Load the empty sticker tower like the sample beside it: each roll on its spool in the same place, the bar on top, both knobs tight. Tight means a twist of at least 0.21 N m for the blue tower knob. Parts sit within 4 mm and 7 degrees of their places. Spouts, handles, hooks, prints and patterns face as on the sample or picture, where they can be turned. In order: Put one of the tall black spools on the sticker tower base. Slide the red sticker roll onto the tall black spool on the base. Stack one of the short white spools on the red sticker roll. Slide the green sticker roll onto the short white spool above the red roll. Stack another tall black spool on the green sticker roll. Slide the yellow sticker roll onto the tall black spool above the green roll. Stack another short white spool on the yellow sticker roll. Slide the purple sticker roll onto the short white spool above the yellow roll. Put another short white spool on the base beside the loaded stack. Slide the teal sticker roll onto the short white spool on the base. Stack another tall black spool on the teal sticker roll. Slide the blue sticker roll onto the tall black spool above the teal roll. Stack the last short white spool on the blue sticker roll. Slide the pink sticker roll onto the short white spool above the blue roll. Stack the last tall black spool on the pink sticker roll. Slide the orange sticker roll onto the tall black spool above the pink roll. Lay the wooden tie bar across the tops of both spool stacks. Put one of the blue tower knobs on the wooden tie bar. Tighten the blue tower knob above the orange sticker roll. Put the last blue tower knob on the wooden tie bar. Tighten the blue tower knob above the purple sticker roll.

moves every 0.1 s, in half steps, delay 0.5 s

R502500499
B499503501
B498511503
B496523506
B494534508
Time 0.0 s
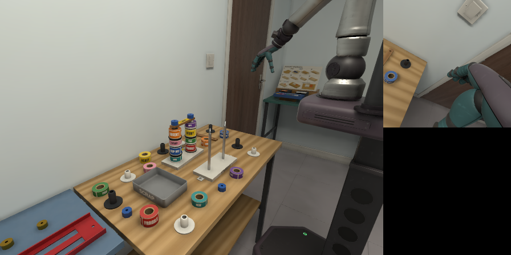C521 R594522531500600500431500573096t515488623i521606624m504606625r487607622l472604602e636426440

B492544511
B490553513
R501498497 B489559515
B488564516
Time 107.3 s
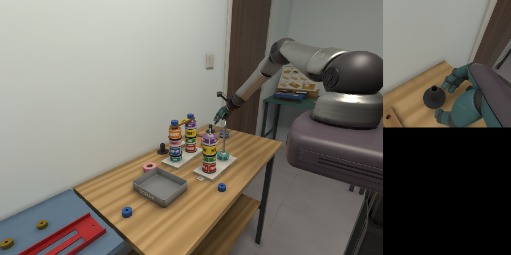C521 R535600547450586507514501599038t515520624i524573625m506573625r490540566l478539560e587499453

R501498497
hold
R493508499
R483528502
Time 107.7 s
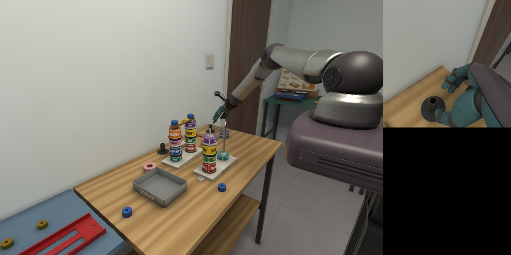C521 R533601552450586509518500598038t515520624i524573625m506573625r490540566l478539560e578503453

R472548503t500505500i500495500m500495500
R470560502
R476554501i500495500m500495500
R488540499502500499500t500504500i500495500m500495500
R495520498i500495500m500495500
R501508497t500503500i500494500m500495500
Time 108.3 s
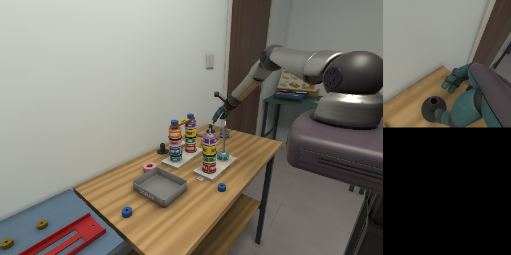C521 R532603552450586509518500598038t515520624i524573625m506573625r490540566l478539560e577505453

Rt500504500i500494500m500495500
Ri500494500m500495500
Rt500502500i500498500m500499500
Rt500507498i499497498m500499498r500500499l501501499
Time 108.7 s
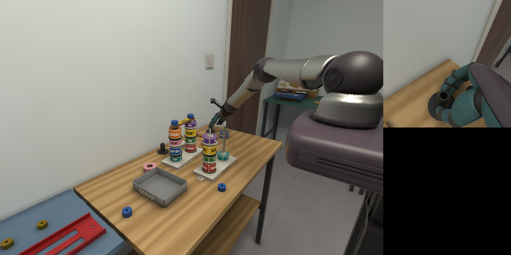C521 R528613553451586509518500598026t515526624i524567626m506567625r490540566l478539560e572517452

R500488496t501513497i499495498m500497498r500500497l501501497
R500470491500502500500t501514496i499494498m500495498
R501446479500504500500i499492498m500494498r500500497l501500497
R503428458m500493498r500500497
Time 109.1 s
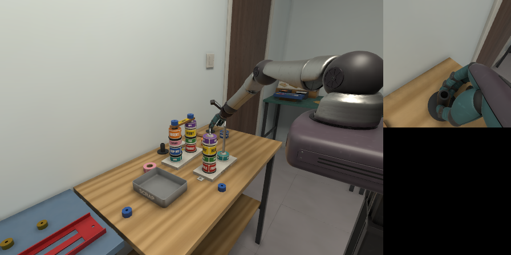C521 R528614553451587509518500598019t515527625i524561626m506561626r490540566l478539560e572518452

R505418432499506498500r500500497l501500498
R506416411499506498500r500500497l500500498
R506418398499506498500
R506424391499506498500r500501497l500500498
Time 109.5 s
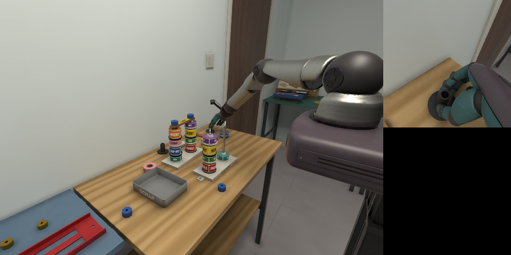C521 R528612552451587509518500598017t516529624i524562626m506562625r490540564l479540557e572516452

R507428388499506498500
R507430388499506498500
R507432388499506498500r500501498l500501499
R506432386499508498500
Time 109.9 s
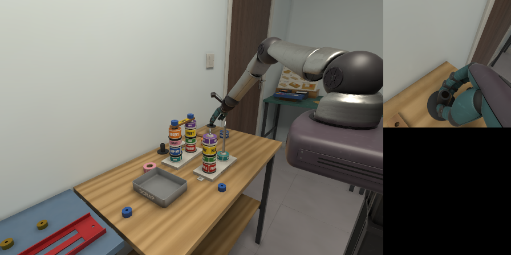C521 R529599543452587511522500598017t516529624i524561626m507561625r490540560l479540554e574495451

R506432386499508498500
R506432386499506498500r499502499l500501499e495412426
R509434387499506498500e498418422
R508436385497506499500e497422416
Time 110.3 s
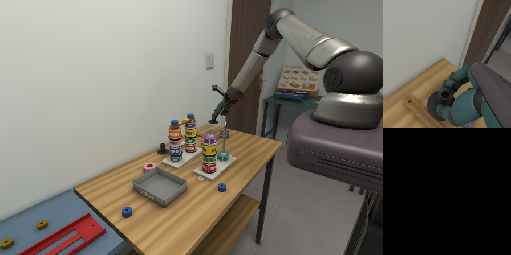C521 R530587524453587513526499597017t516529624i524561626m507561625r490541558l479540553e576473443

R507440384497508499500e492426412
R506442382497508499500
R508450381499508498500
R507456379499506498500
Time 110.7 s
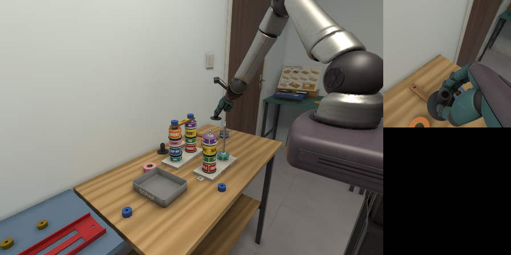C521 R531575505455588515530499595017t516529624i524561626m507561625r490542556l478541551e576457431

R508468381499506498500
R508480390499506498500
R506492407
R504500430498504501500
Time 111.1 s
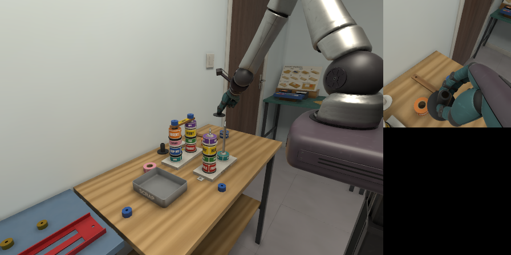C521 R532564485456588517534500594017t516529624i524561626m507561625r490543556l478541551e575443416

R504504455
R503504476
hold
hold
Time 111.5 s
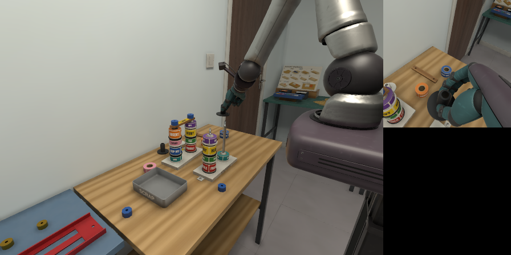C521 R534558464458589518538499592017t516529624i524561626m507561625r490543556l478541551e575435401

hold
hold
hold
R503498501
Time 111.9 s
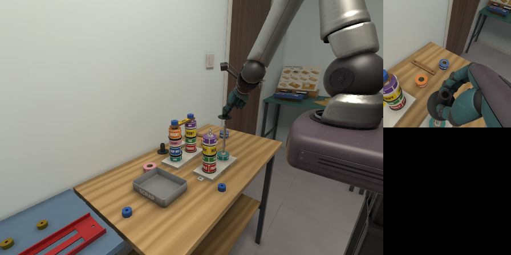C521 R534558454458589519540500592017t516529624i524561626m507561625r490543556l478541551e575433397

R505498502
hold
R504500500
R502500499
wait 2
R503506501501500497500
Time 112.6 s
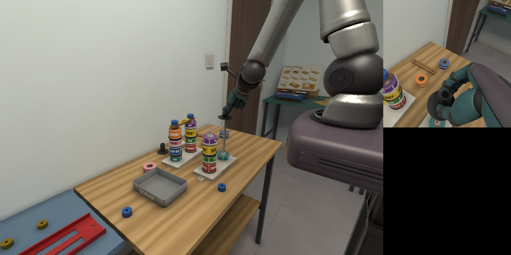C521 R534558454458589518540500592017t516529624i524561626m507561625r490543556l478541551e575433397

R502514504502500495500
R502526504
R501538502
R502550499t502513496
R502562499
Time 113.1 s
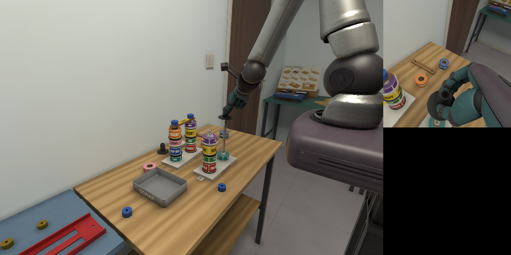C521 R534558454458589518540500592017t516529624i524561626m507561625r490543556l478541551e575433397

R502584499500500500500
R502604499e456590606
R504620498e453610613
R504620498e455618604
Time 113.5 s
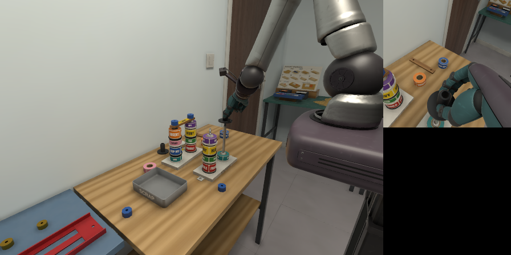C521 R535564455460590519540498592017t516529624i524561626m507561625r490543556l478541551e572436402

R504606498e459608582
R504586498e471592560
R502560499
R502538499t501510498i499494498m499495498
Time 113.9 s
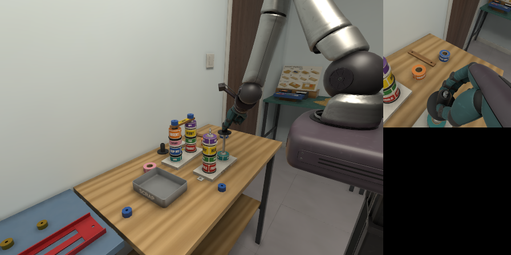C521 R535579455460590519540498592017t516529624i524561626m507561625r490543556l478541551e565446416

R502520499t500503499i500498499m500498499
Rt500499500i500501500m500501500
R502504499t500497500i500504500m500504500
Rt500496500i500505500m500505500
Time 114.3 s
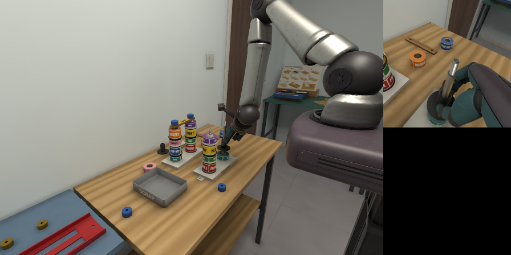C521 R535597455460590519539498592017t516529624i524561626m507561625r490543556l478541551e558465432

Rt500490500i499513500m500512500r500498504l500500503
R502498499t499495500i499510500m500509500r500499504l500499503
Ri499506500r500498507l501498506
Rr500500504l501499503
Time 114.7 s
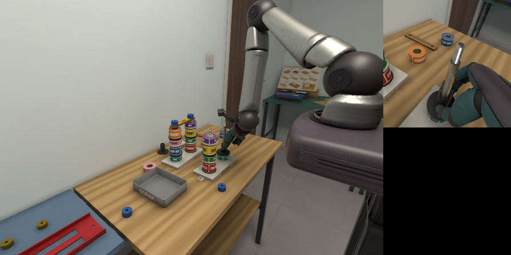C521 R535601455460590519540498592020t516527624i525562626m506562625r490543556l478541551e556471435

Ri500499500r500500503l500500503
R509492495500504500500r500500502l500500502
R522478491500508500500r500500502
R540458490501516502500t500488500i500512500m500512500r500500502
